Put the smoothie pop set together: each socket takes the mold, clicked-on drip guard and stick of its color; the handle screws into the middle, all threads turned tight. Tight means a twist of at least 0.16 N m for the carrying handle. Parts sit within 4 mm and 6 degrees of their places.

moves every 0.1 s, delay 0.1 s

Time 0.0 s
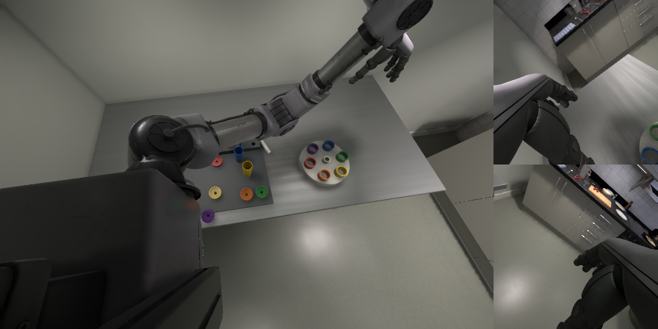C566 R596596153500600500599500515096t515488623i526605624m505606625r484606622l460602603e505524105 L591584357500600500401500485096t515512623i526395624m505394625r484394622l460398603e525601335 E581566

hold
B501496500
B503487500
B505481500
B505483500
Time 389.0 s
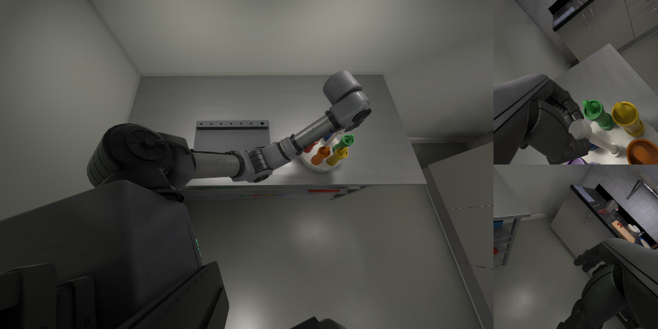C568 R613593177500600500593500537096t515488623i526605624m505606625r484606622l460602603e535521110 L591631340500600501400500500025t515475624i522435625m505436625r488457556l472460551e508623304 E569569

L499501500499552501500
L499501500499552500500
L499501501499547500500t501492498i500504499m500503499
L500501501499537500500t500499500i500501500m500501500
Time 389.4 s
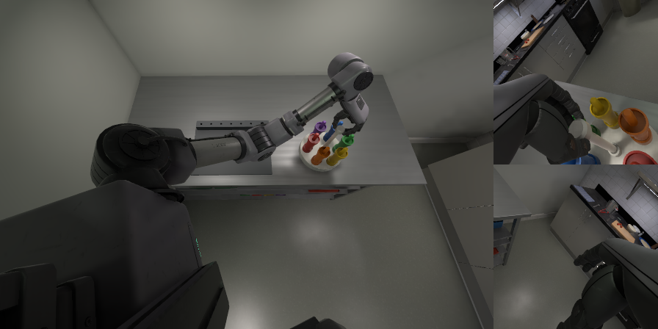C568 R613593177500600500593500537096t515488623i526605624m505606625r484606622l460602603e535521110 L590631340500600501422500562025t515475624i522435625m505436625r488457555l472460551e511615315 E569569

L500501500499525500500t500501500i500499500m500499500
hold
L499501500500499501500t499500500i500499500m500498500
L499501500500489501500t499501500i500499500
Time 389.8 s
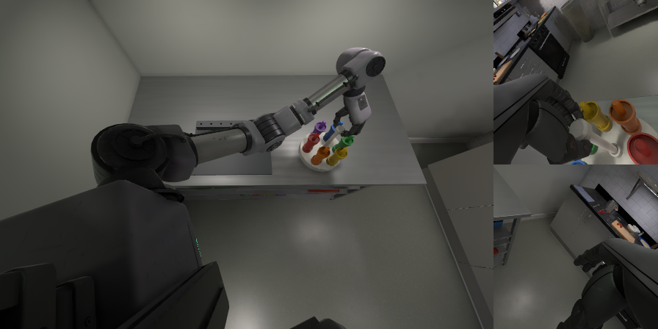C568 R613593177500600500593500537096t515488623i526605624m505606625r484606622l460602603e535521110 L590631340500600500442500582028t515477624i522434625m505434625r488457555l472460551e516606318 E569569

L500500500500477500500t499504500i500495500m500495500
L500500501501462500500t500505500i501493500m500493500r500502504l500502504
L500501500500452500500t500503500r500501505l501502505
L501501499500449500500t501500500r500500507l501502506
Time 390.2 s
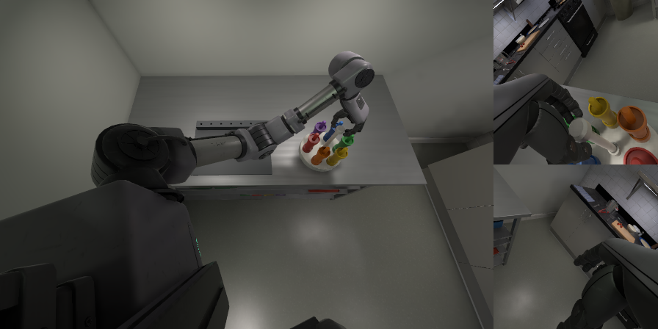C568 R613593177500600500593500537096t515488623i526605624m505606625r484606622l460602603e535520110 L590632340500600500409500542039t515481624i523427625m505428625r488459559l473462554e509618313 E569569

L501500500500450500500t500499500r500501506l500501505
L501499500500448500500r500501505
L500500500501449500500r500502503
L500500500501448500500
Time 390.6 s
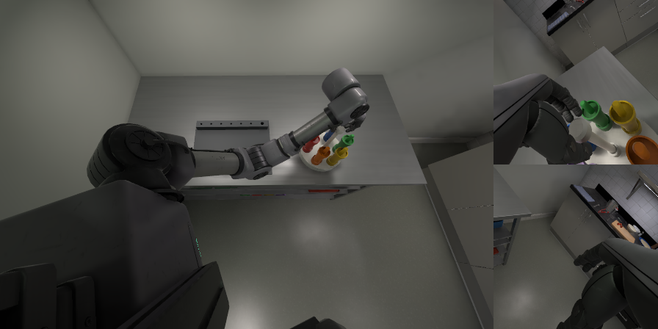C568 R613593177500600500593500537096t515488623i526605624m505606625r484606622l460602603e535520110 L591631340500600499405500468039t515481624i523426625m505427625r489460565l473463559e510625297 E569569

L500500500501449501500
L501500500501449501500
L501500500501449501500
L500500500500449501500
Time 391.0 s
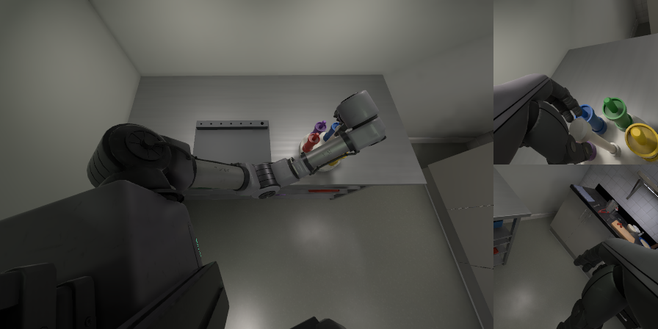C569 R613593177500600500593500537096t515488623i526605624m505606625r484606622l460602603e535520110 L590632340501600499455499411039t515481624i523426625m505427625r489460566l473463559e516621285 E569569

L501500500500449501500t500496500i500504500m500502501
L501500500501448501500t500495500i499505500m500504501
L500499499501452501500t500495500i499505500m500505500
L499499500500463501500t500495500i499506500m500506500
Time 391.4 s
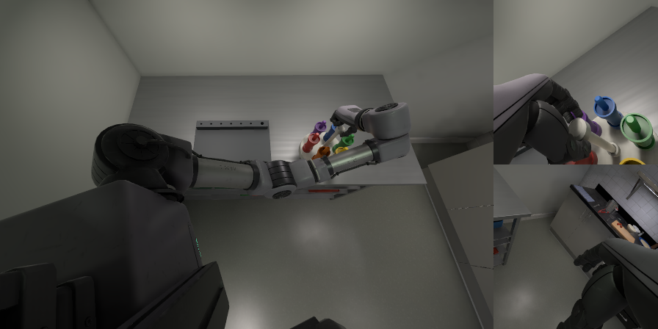C569 R613593177500600500593500537096t515488623i526605624m505606625r484606622l460602603e535521110 L590632340500600500527500404031t515476624i522431626m505430626r489460566l473463559e526609286 E569569

L499500501500475500500t500496500i499506500m500506500
L500500500500489500500t501500500i500503500m500505500
L500500500t501498499m500501499
L500500500t501492498i500504498m500503498
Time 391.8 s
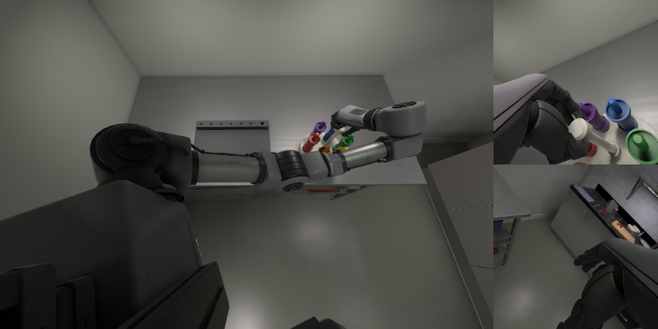C568 R613593177500600500593500537096t515488623i526605624m505606625r484606622l460602603e535521110 L590631340500600500548500413027t514477625i522434626m505434626r489460566l473463559e529602288 E569569

Lt501486497i499507498m500505498r500500497l500500498
Lt502483496i499508498m500507498
L500500500500501500500r500500497l500500497
L500500500500507500500r500500497
L500500500500516500500i499508498l500500498
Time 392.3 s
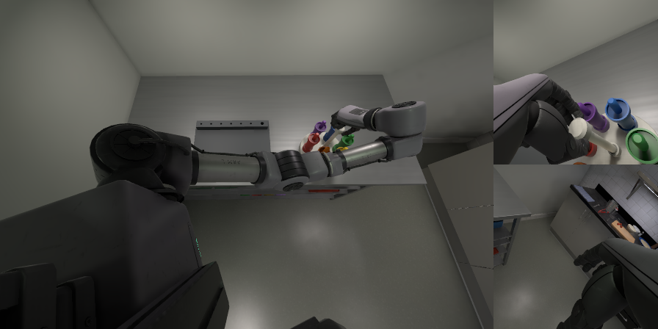C569 R613592177500600500593500537096t515488623i526605624m505606625r484606622l460602603e535521110 L590631340500600500546500411025t514475624i522434626m505435625r489460562l473463556e529604287 E569569

L501500500500530500500r500500497l500500498
L501500500500543500500
L500500499500550500500r500499497l500499498
L500500500500551500500
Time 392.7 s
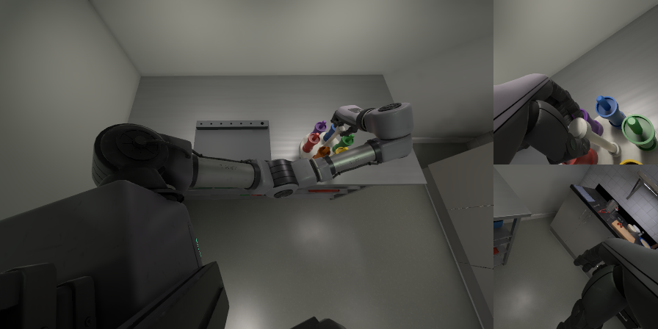C569 R613593177500600500593500537096t515488623i526605624m505606625r484606622l460602603e535520110 L590632340500600499498499400025t515474624i522434626m505435625r489460559l473463554e520616284 E569569

L500500500500552500500
L500500500500551500500t501485497r500499499l500499498
L500500500500551499500
L500500500500552500500
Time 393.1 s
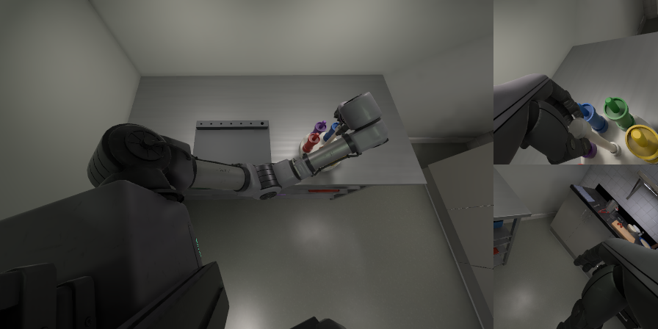C569 R613593177500600500593500537096t515488623i526605624m505606625r484606622l460602603e535521110 L590632340499600500435499424025t515474624i522434626m505435625r488459557l473461553e514623287 E569569

L500500499500552500500t500485496r500499499l500499499
L500500499499551500500
L500500500499552500500
L500500500499552500500
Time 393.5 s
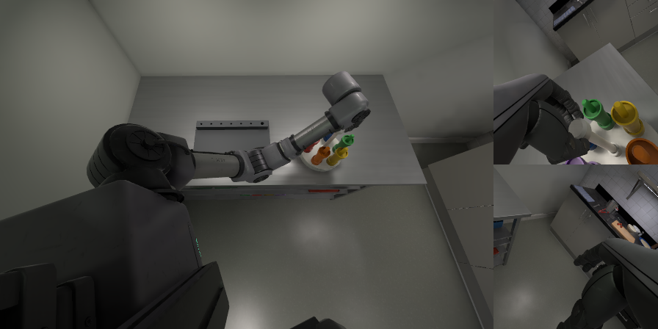C568 R613593177500600500593500537096t515488623i526605624m505606625r484606622l460602603e535521110 L590632340500600501400500500025t514474624i522434626m505435625r488458556l472460551e508622306 E569569

L500500500499552500500
L500500500499551500500t501488497i500506498m500505498
L500500500499542500500t500495499i500502499m500502499
L500500500499531500500t499500500i500499500m500499500
